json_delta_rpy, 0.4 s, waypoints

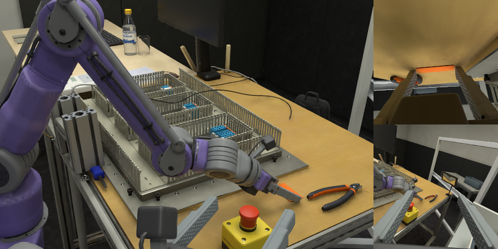R 486 -63 297, 23 97 -7, 96 -22 17, 80. L 527 418 4, 57 56 -60, -71 71 0, 69. Camera 520 -428 593, -24 86 -45, 96 27 0

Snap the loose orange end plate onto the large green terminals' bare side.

{"right": {"position": {"x": 0.1, "y": -0.1, "z": -0.1}}, "left": {"position": {"x": 0.0, "y": -0.1, "z": 7.0}, "rotation": {"roll": 0.1, "pitch": 0.3, "yaw": 0.1}, "grip": 0.83}}
